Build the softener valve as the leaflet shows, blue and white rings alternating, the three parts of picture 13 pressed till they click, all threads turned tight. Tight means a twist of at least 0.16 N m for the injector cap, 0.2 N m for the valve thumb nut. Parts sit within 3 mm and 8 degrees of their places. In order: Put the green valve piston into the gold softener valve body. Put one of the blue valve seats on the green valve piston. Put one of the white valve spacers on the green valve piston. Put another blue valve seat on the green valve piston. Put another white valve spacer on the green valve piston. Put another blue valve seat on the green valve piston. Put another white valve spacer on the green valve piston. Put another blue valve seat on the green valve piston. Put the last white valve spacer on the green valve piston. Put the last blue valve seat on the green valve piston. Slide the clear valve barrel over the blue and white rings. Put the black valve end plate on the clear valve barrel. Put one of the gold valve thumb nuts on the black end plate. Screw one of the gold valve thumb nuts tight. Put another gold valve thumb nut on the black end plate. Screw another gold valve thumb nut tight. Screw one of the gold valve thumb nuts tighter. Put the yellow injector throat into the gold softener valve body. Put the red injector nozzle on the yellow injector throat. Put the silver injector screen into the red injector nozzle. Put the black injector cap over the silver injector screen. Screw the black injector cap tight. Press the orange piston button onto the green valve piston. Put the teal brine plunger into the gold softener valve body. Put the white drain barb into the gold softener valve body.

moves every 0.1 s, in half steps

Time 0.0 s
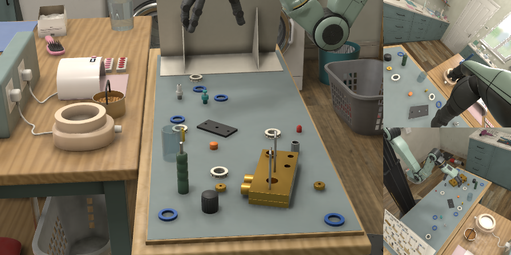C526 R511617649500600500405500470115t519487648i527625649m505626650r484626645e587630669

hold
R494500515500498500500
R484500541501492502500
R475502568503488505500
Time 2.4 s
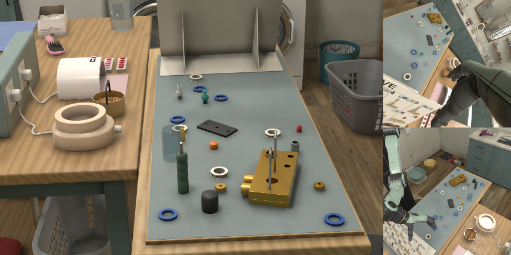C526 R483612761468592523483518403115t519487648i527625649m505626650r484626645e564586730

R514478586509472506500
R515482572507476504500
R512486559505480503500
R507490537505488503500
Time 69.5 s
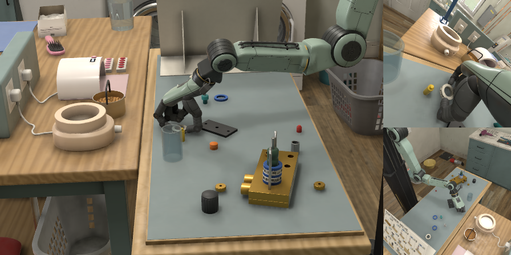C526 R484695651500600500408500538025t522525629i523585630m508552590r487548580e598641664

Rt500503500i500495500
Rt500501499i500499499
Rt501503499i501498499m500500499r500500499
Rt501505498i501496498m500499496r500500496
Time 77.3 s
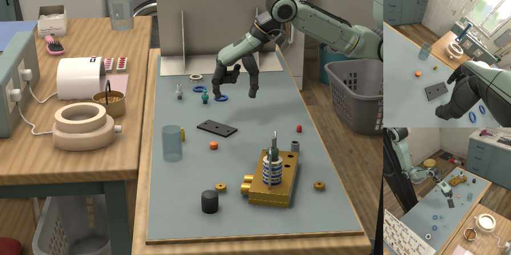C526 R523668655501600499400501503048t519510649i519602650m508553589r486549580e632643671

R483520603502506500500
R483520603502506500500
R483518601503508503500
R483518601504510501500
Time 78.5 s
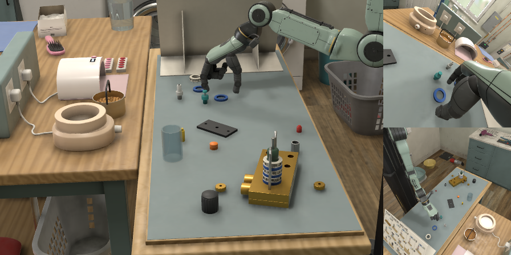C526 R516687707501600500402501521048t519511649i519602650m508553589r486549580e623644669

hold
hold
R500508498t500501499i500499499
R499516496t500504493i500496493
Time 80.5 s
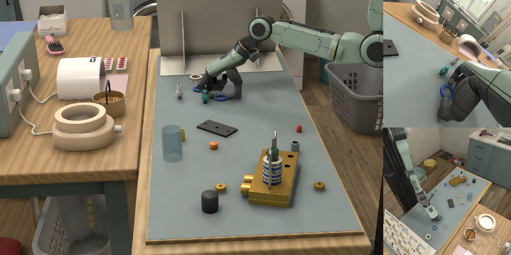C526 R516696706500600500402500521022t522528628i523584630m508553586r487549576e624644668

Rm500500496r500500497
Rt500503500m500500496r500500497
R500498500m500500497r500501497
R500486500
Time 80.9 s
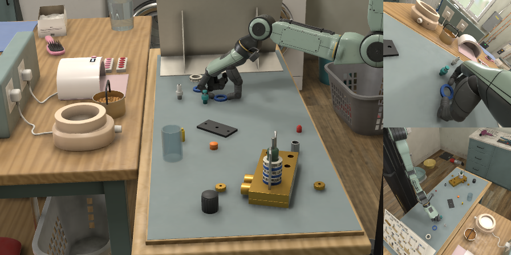C526 R516696706500600500402500521022t522528629i523584630m508553581r486549573e624644668

R499468498i500496499
R501448486t500504499i500496499m500500499r500501498
R503436472500498500500m500501498r500501497
R507436446500494498500t500505498i501495499m500501497
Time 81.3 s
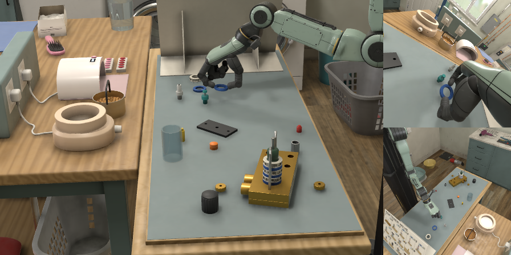C526 R516686703499600500402499521021t522528629i523583630m508553580r486550571e625644668

R511442422500492498500m500501497r500501498
R512454410498492500500t500506498i501494498r500501498
R513462404498492500500m500500498
R514468401499492498500
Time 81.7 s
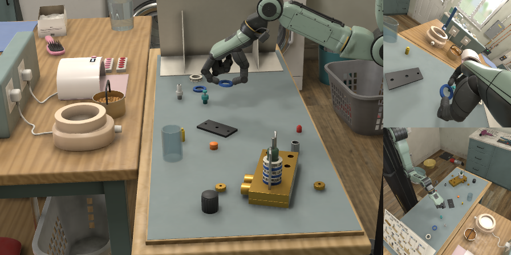C526 R519674681500600501401500514022t522528629i523583630m508554576r486552568e630643668

R516472401499494498500
R518474401498496500500
R519474400
R519476400499498498500
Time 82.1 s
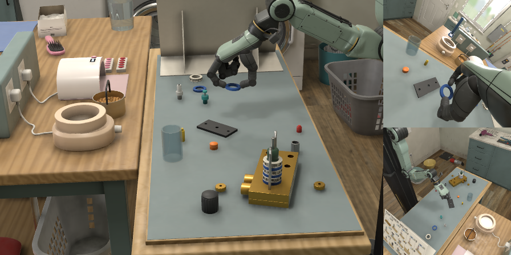C526 R523668662500600501401500512022t522528629i523583630m508554576r486552568e632643671

R519476400
R517476399497498497500
R517478399497496497500
R515478399498494500500
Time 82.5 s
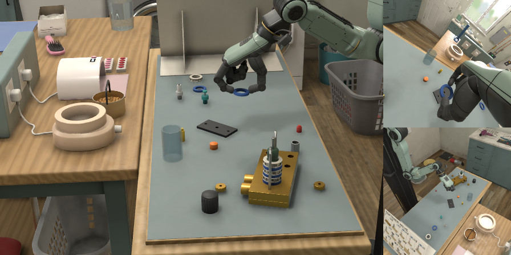C526 R527662637501600501401501510022t522528629i523583630m508554576r486552568e627644672

R515480399498494500500
R515480397499494498500
R515482397499492498500
R513484396499488498500
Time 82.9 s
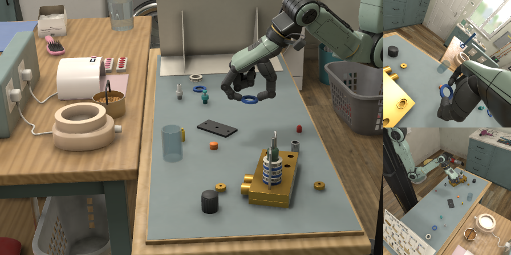C526 R531658614501600501400501505022t522528629i523583630m508554576r486552568e618644666

R513486396499486498500
R515488397497486497500
R515490397499484498500
R517492397499484498500
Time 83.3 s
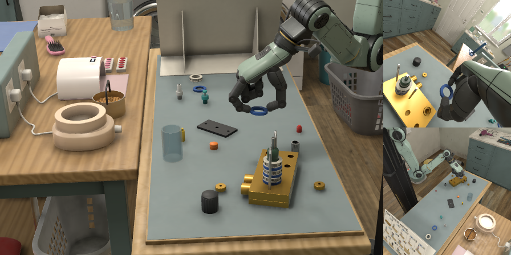C526 R534656591502600501400502494022t522528629i523583630m508554576r486552568e610642656

R517494399498484500500
R515498405498482500500
R515504413498482500500
R512512433498486500500
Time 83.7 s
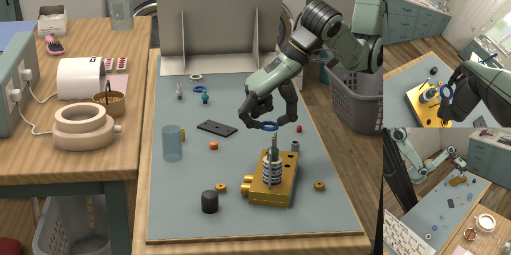C526 R538656571502600502402503481022t522528629i523583630m508554576r486552568e606639645

R510518453498490500500
R504512474
hold
hold
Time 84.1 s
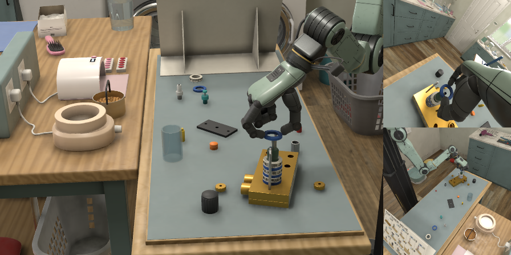C526 R538658566502600501402503478022t522528629i523583630m508554576r486552568e605639642

hold
R501508502502500499500
R501516502505500497500
R500520500505500497500
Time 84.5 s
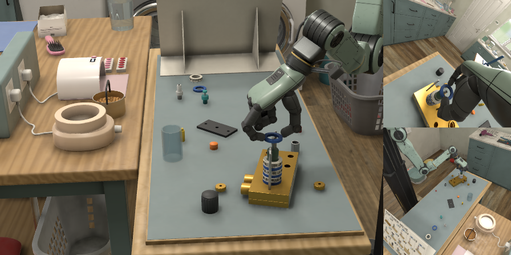C526 R539660567504600503402505478022t522528629i523583630m508554576r486552568e605639642

R500522500
R500522500
R500520500
R500520500
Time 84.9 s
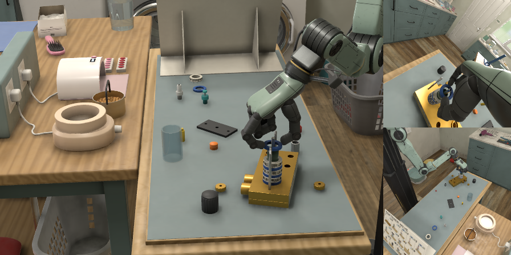C526 R539665566504600504402505478022t522528629i523583630m508554576r486552568e606639643

R500522502
R500522500
R500520500
R500512500
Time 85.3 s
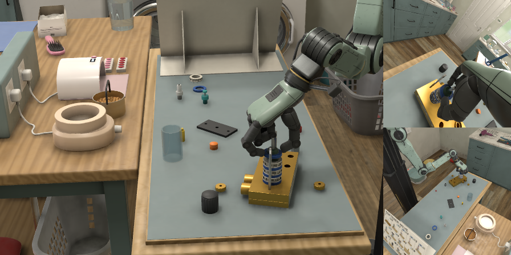C526 R539670567504600504403505478022t522528629i523583630m508554576r486552568e607639645

hold
hold
R500502500t500505498i501495499
Rt500502500i500498500
Rt500499500i500501500
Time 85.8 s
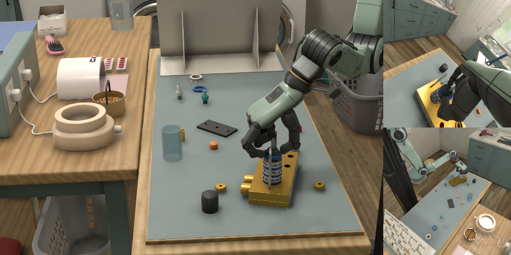C526 R539670566504600504402505478022t522528629i523584630m508554576r486552568e607640645

hold
Rt500499500i500501500
Rt500498500i500501500
Rt500496500i500503500
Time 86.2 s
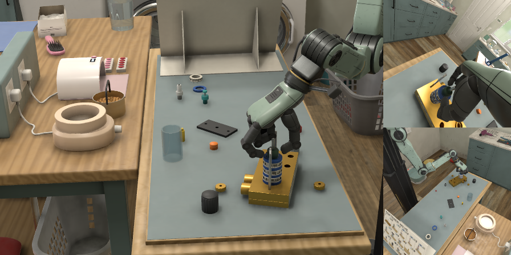C526 R539670566504600504402505478024t522526629i523585630m508554576r486552568e607640645

R500496500t499494503i499507503m500499504r500499503
R500476500t496492509i497509509m500499507r500498507
R499452504t496491514i497510513m500500507r500497508
R497440520t499492514i499507514m500500507r500499506
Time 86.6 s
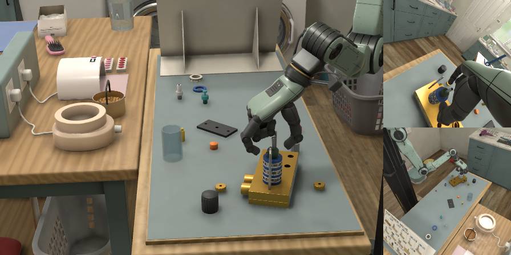C526 R539665567504600504402505478038t519517639i520596640m508553582r487549574e606639644

R494444540t501494510i500503509m500500506r500499505
R489468569500502500500t502497505i500503505m500500505
R485494595500504500500t502499502m500500503
R482508607500504500500r500500501
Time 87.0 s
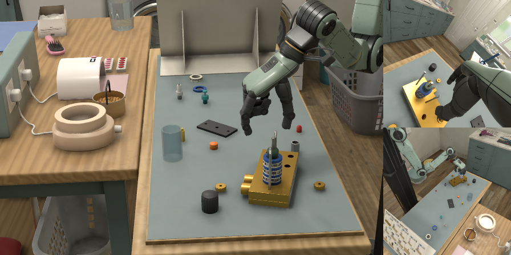C526 R536657581504600503402504480047t521511649i520602650m508553589r487548579e608641650

R480510606500504500500t501499500
R480512606502504500500t498499500
R478514604502504500500
R479514602502504500500
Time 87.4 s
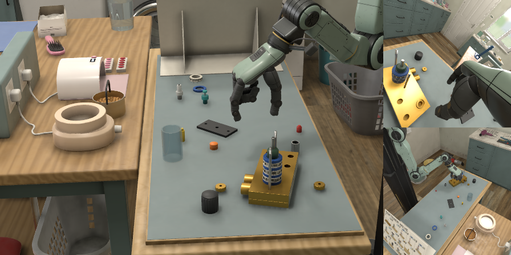C526 R532660605504600503402505482048t520510649i519602650m508553589r487548580e615643663

R476514603500504502500
R475516603500506502500
R475516603501506502500
R475516603501504502500
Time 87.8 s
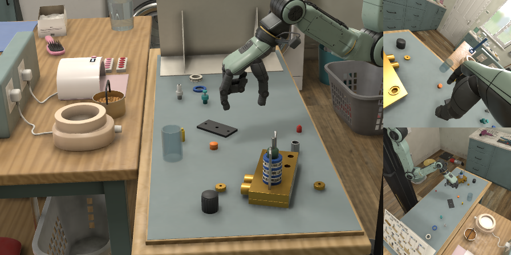C526 R527663625504600501401504485048t519510649i519602650m508553589r487548580e623644670

R475518601501504502500
R473518600501506502500
R473518602502508500500
R473516602502508500500
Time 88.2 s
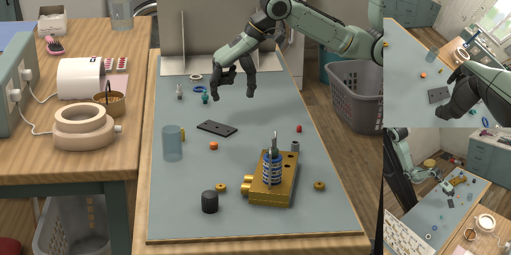C526 R522667648503600501401503489048t519510649i519602650m508553589r487548580e626644670

R473518602501506502500
R473518602501506502500
R473518602501508502500
R473518602501508502500
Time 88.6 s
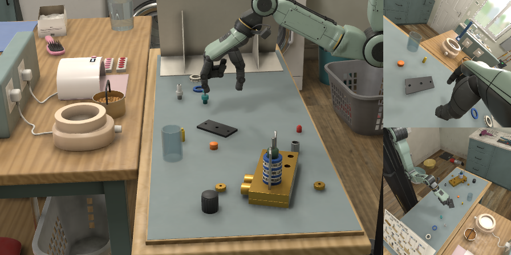C526 R515671674502600500400502494048t519510649i519602650m508553589r487548580e623644669

R473516602502506500500
R473516602502506500500
R473516602502508500500
R473516602502506500500
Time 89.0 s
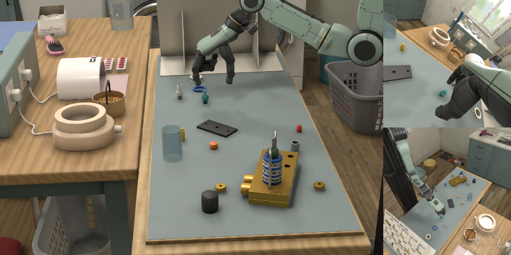C526 R509675697502600500400502499048t519510649i519602650m508553589r487548580e615643672

R473516600501506502500
R475516601501506502500
R475516603
R473514602502502500500
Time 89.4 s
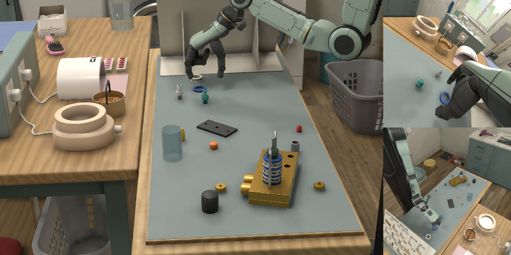C526 R503679721501600500400501503048t519510649i519602650m508553589r487548580e604642681

R473514600502504500500
R476516595
R479518585
R483520568501500502500
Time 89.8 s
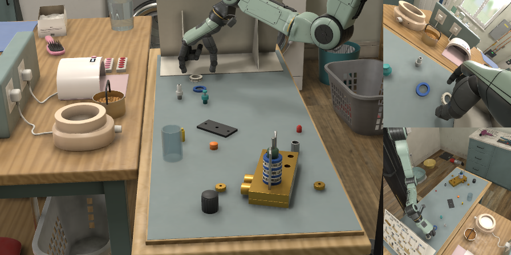C526 R499682740501600500400501504048t519510649i519602650m508553589r487548580e594637692

R488520549
R494514525
hold
hold
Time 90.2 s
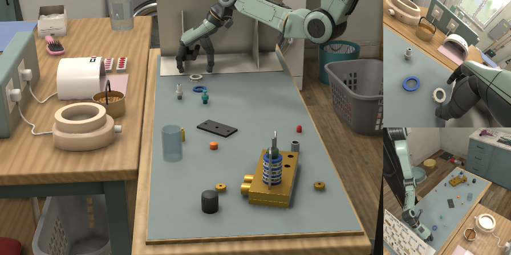C526 R496686749500600500400500504048t519510649i519602650m508553589r487548580e591635696

hold
hold
hold
R499508498t500503496i500497495
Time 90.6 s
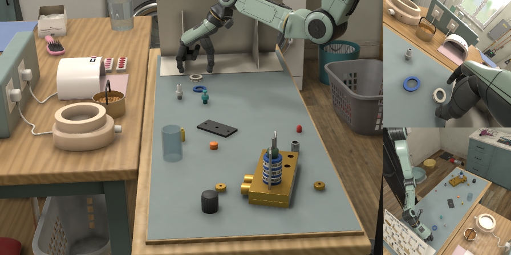C526 R496685749500600500400500504048t519510649i519602650m508553589r487548580e592635696

R499516496t500506491i500496493
R499524496i500496492
R501530496i501496492
R500530498t501503493i501496492
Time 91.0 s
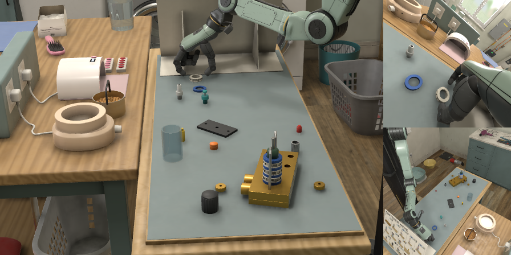C526 R496691748500600500400500504039t519516640i520595640m508553589r487548580e592636695

R500526500t502505490i501496492
R500520500t502505491i502496493
R500512500t501505494i501496496
R500506500t501504497i501496498
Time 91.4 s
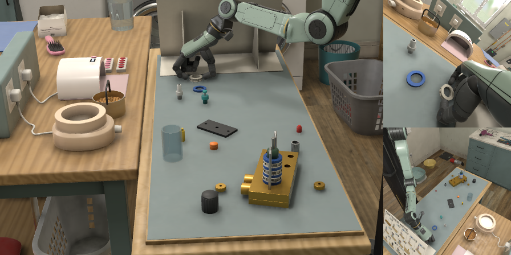C526 R496695748500600500400500504030t522522631i522590631m508553589r487548580e592636695

Ri500496500
Rt500502500i500495500
Rt500502500i501495500
Ri500498500
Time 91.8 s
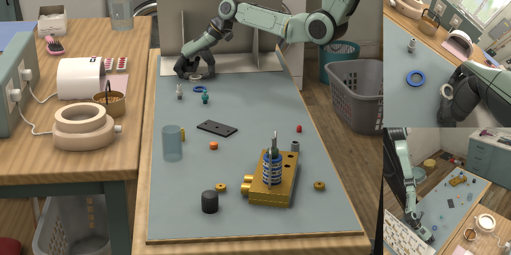C526 R496696748500600500400500504024t522525629i522584631m508553589r487548580e592636695

Rt500502499i500498499r500500499
Rt500505499i500496498m500500497r500500497
Rt500506499i501494498m500500496r500500496
Rr500500496
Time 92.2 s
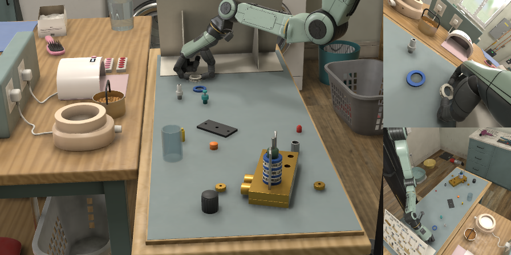C526 R496696748500600500400500504023t522527629i523584630m508553587r487548577e592636695

Rt501506498i501493498m500500496r500500497
R500496498m500500496r500500497
R502480492m500500496r500501497
R504466483m500500496r500501497
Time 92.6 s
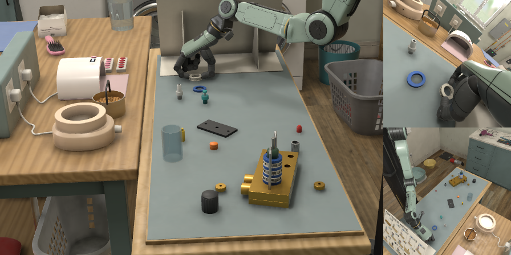C526 R496694747500600500400500504022t523528628i523584630m508553582r487549573e592636695

R509462455t499505499m500500496r500501497
R516466428
R520472410m500501497r500501497
R520476402498498500500
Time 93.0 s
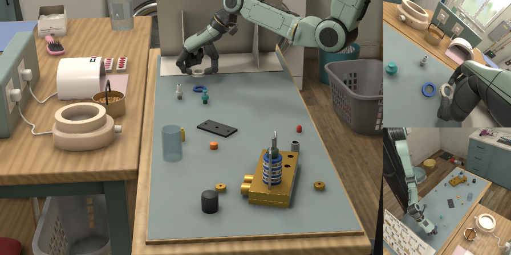C526 R499687736499600501400499504022t522528629i523584630m508553578r487550570e599640686

R521478400498496500500
R521480398498494500500r500502499
R521482398499494498500
R521482398499494498500
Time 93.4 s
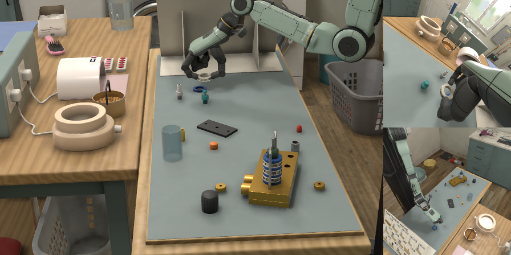C526 R503682714499600501400499501022t522528629i523584630m508554576r486552567e609643676

R519480398498494500500
R519480398498492500500
R519482400498490500500
R519482400498492500500
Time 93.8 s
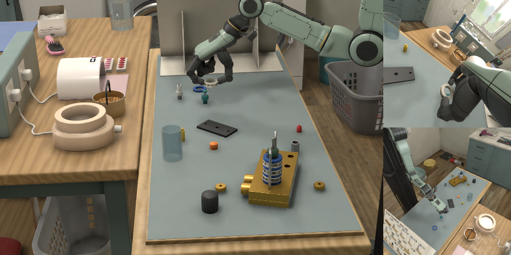C526 R508677688500600501400500495022t522528629i523584630m508554576r486552567e618644671

R519480400498492500500
R521480400498492500500
R521480400498492500500
R519480400498492500500
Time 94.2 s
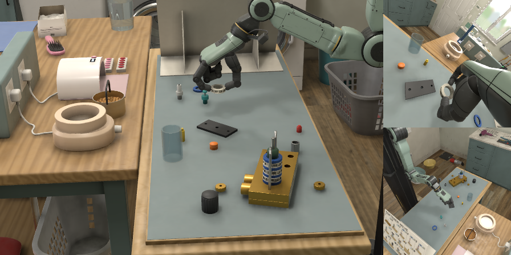C526 R513672666500600501401500490022t522528629i523584630m508554576r486552567e623644669

R518480401498492500500
R520480402498494500500
R521478400498494500500
R521478400
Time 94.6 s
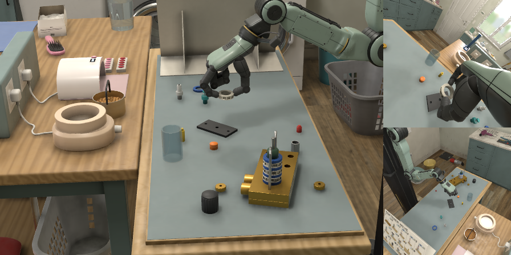C526 R517668646500600501401500486022t522528629i523584630m508554576r486552567e624644670

R521478400498496500500
R521478400
R523480401498496500500
R525480401
